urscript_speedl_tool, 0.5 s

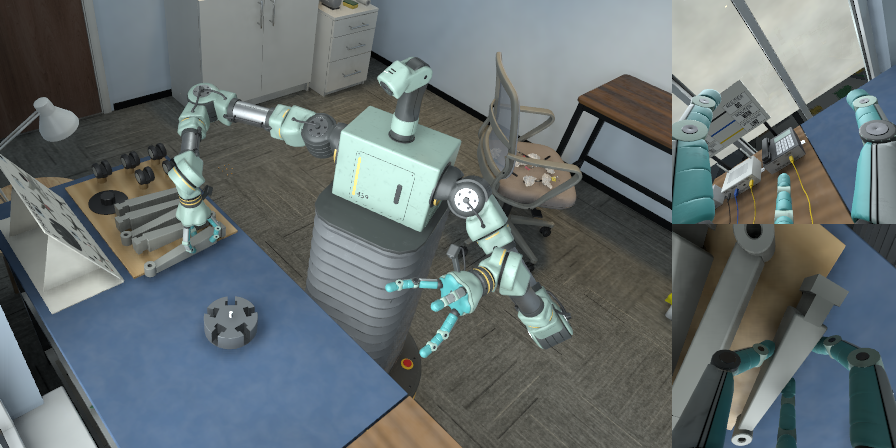R -266 1127 1152, 7 100 7, 66 0 -75, 50, tips 0 -20 149, 31 23 147, -32 26 147. L 259 805 666, -83 8 -55, -54 4 84, 142, tips 0 82 147, 71 -41 147, -71 -41 147. Base. Camera 1172, 8 66 75, 99 -12 0

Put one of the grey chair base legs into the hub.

speedl(in_tool([-0.026, 0.063, -0.130, 0.01, 0.00, -0.07]), a=5) # right
rq_move(191) # right
set_thumb([0.000, 0.000, 0.000]) # right
set_index([0.000, 0.000, 0.000]) # right
set_middle([0.000, 0.000, 0.000]) # right
speedl(in_tool([0.000, 0.001, 0.000, 0.00, 0.00, 0.00]), a=5) # left
rq_move(0) # left
set_thumb([0.000, 0.000, 0.000]) # left
set_index([0.000, 0.000, 0.000]) # left
set_middle([0.000, 0.000, 0.000]) # left
set_base([0.000, 0.000, 0.000])
